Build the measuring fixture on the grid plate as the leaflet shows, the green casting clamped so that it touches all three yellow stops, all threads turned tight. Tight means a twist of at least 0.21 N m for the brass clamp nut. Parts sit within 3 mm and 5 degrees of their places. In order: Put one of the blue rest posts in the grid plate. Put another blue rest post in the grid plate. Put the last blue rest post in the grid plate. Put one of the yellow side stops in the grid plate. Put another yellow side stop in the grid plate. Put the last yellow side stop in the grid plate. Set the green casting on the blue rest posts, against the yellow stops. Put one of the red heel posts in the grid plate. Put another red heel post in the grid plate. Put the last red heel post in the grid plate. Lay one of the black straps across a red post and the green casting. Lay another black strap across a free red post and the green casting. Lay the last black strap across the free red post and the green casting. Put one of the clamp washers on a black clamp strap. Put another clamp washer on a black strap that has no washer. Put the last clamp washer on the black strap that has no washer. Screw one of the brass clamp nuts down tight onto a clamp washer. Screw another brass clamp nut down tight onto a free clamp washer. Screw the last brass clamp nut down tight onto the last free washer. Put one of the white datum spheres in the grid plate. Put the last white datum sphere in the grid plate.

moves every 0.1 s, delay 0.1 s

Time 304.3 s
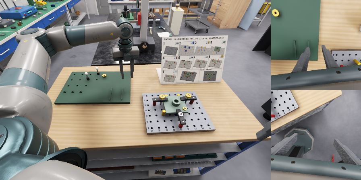C545 R608590281500600500586500449128e660536216 L486614393500600500597500526041e406551360 E531545

L462501525500474500500
L461501525500475500500
L461502525500475500500
L461503525501475500500e487500494
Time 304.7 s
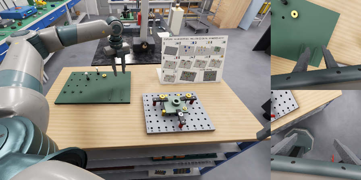C545 R608590281500600500586500449128e660536216 L474615401500600499585500552041e400552357 E531545

L462505525501474501500e488500494
L462507525501474501500e490501494
L463509525501474500500e491502495
L463511525500475500500
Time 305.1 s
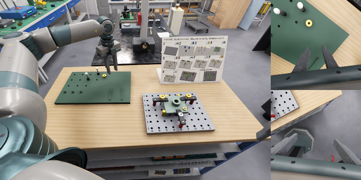C545 R608590281500600500586500449128e660536216 L462617410500600500567500574041e396552355 E531545

L465515523500475500500
L466519522500475500500
L471524519501474501500
L476528515501474501500
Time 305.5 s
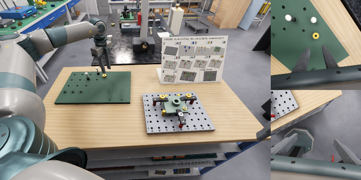C545 R608590281500600500586500449128e660536216 L451622417501600499544501590041e394554353 E531545

L484527510501477501500
L490524505501481500500
L495516502501487500500
hold
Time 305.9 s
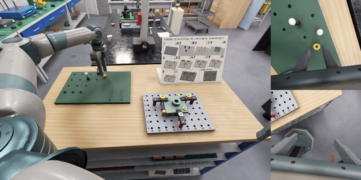C545 R608590281500600500586500449128e660536216 L446631421500600500521500598041e394556353 E531545

hold
hold
hold
hold
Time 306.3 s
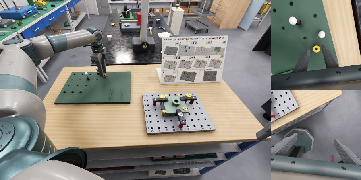C545 R608590281500600500586500449128e660536216 L445632421500600500517500599041e394557353 E531545

hold
L501498499
hold
hold
L501498498
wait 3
L501500500
L502502501
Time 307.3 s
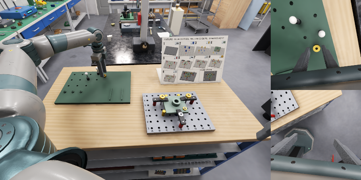C545 R608590281500600500586500449128e660536216 L445632421500600500517500599041e394557353 E531545

L502507500
L501511499
L500512499
L500509499
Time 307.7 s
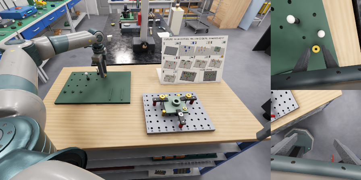C545 R608590281500600500586500449128e660536216 L446635421500600500517500599041e395558353 E531545

hold
L501501499
hold
hold
hold
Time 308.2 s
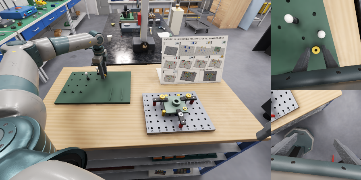C545 R608590281500600500586500449128e660536216 L446637421500600500517500599041e395558354 E531545

L500499499500500500460
L500499499500500500460
L500499499500500500467
hold
L500493499500499500500
L500484498500498500500
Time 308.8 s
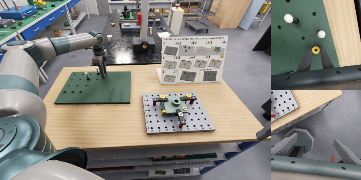C545 R608590281500600500586500449128e660536216 L446637421500600500517500599027e395558354 E531545

L504471496500494500500
L509458491500489500500
L517453484500483500500
L526454477500479500500e502483503
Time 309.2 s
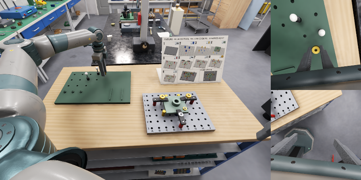C545 R608590281500600500586500449128e661536216 L448628420500600500509500600027e394555353 E531545

L534461471500476500500
L540468466500475500500
L543475463499475500500
L546481462499474500500
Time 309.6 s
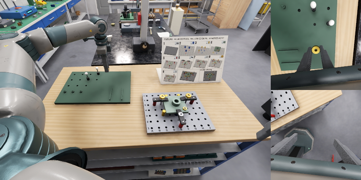C545 R608589281500600500586500449128e660536216 L458616412500600501483499599027e395551354 E531545

L547486461499474500500
L548490460500474500500
L548492460500474500500
L548495459500474499500e523497512
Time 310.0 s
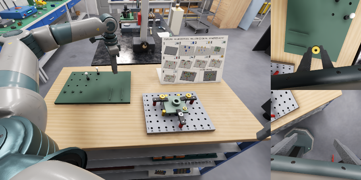C545 R608589281500600500586500449128e660536216 L473612400499600500456499590027e401550357 E531545

L548496459500474499500e526497513
L548498459500474499500e531495514
L548498460499474500500e534498515
L547499460499474500500e537499515
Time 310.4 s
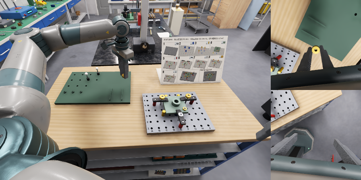C545 R608590281500600500586500449128e660536216 L489612387500600501432499574027e409549361 E531545

L548499460499474500500e540499515
L548499459500474499500
L548499459500474499500
L547499459500474499500
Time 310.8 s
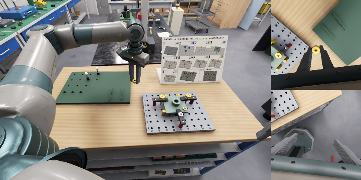C545 R608590281500600500586500449128e660536216 L504611375500600500414500551027e421549366 E531545

L547499459500474500500
L547499460500474500500
L548499460500474500500e554496508
L548500460500474499500
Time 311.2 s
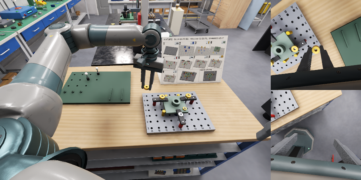C545 R608590281500600500586500449128e660536216 L519611363499600500403499525027e437548369 E531545

L547500460500474499500
L547501459499474499500
L547502460499474500500
L547503460500474500500
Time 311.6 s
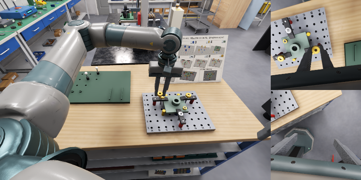C545 R608589281500600500586500449128e660535216 L534611350500600500400500496027e454546370 E531545

L546505461500474500500
L543508463500474499500
L536510469500476499500
L526512477500480499500
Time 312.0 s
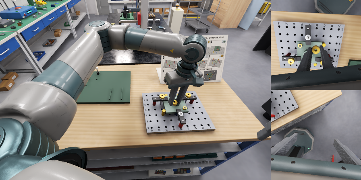C545 R608589281500600500586500449128e660535216 L549613338499600500405499468027e472547368 E531545

L515510485500486499500
L507506492
hold
hold
